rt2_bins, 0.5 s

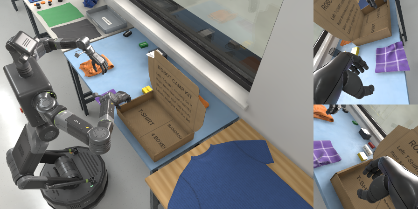R 413 -199 180, 17 8 -98, 83 52 19, 41, tips 15 19 124, 21 75 126, 4 75 126, -13 75 122, -28 77 109. L 444 161 172, 0 0 -100, -50 86 0, 43, tips 14 -18 125, 21 -76 125, 4 -76 125, -13 -77 122, -27 -79 109. Base. Camera -55 -1234 1385, 39 55 -74, 82 -57 1

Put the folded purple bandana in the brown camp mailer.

0 110 192 103 147 96 87 141 128 127 128 128 128 128 128 129 128 128 128 128 128 129 128 128 128 128 128 128 128 139 128 128 128 128 128 128 128 128 128 128 128 128 128 128 128 128 128 128
